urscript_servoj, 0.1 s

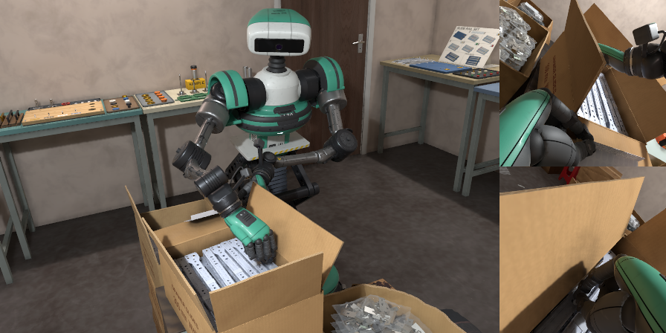R joints 59 43 -21 62 68 -74 -27, 650 -384 885, -1 12 -99, 91 40 4, 0, tips 19 59 116, 22 66 126, 7 44 73, -10 41 66, -22 39 60. L joints 57 -11 -82 81 -18 -47 154, 446 -360 923, 15 -97 -21, -98 -18 11, 0, tips 17 -43 124, 18 -52 126, 7 -45 63, -10 -43 56, -22 -42 51. Torso joints 211. Base. Camera 1391 -742 1483, -83 38 -40, 44 90 -5
servoj([1.0325, 0.7445, -0.3578, 1.0809, 1.1947, -1.2862, -0.4761]) # right
rq_move(255) # right
set_thumb([0.019, 0.059, 0.116]) # right
set_index([0.022, 0.066, 0.126]) # right
set_middle([0.007, 0.044, 0.073]) # right
set_ring([-0.010, 0.041, 0.066]) # right
set_little([-0.022, 0.039, 0.060]) # right
servoj([0.9952, -0.1884, -1.4230, 1.4182, -0.3077, -0.8236, 2.6836]) # left
rq_move(255) # left
set_thumb([0.017, -0.043, 0.124]) # left
set_index([0.018, -0.052, 0.126]) # left
set_middle([0.007, -0.045, 0.063]) # left
set_ring([-0.010, -0.043, 0.056]) # left
set_little([-0.022, -0.042, 0.051]) # left
set_torso([0.211])
set_base([0.000, 0.000, 0.0000])

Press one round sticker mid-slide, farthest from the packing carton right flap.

servoj([0.8303, 0.7704, -0.2125, 1.2026, 1.3159, -1.0991, -0.5691]) # right
set_thumb([0.020, 0.061, 0.115]) # right
set_index([0.022, 0.063, 0.126]) # right
set_middle([0.007, 0.044, 0.072]) # right
set_ring([-0.010, 0.040, 0.065]) # right
set_little([-0.021, 0.039, 0.059]) # right
servoj([0.9950, -0.1888, -1.4228, 1.4174, -0.3087, -0.8235, 2.6842]) # left
set_thumb([0.022, -0.061, 0.117]) # left
set_index([0.020, -0.034, 0.118]) # left
set_ring([-0.011, -0.042, 0.056]) # left
set_little([-0.021, -0.042, 0.051]) # left
set_base([0.000, 0.000, -0.0003])
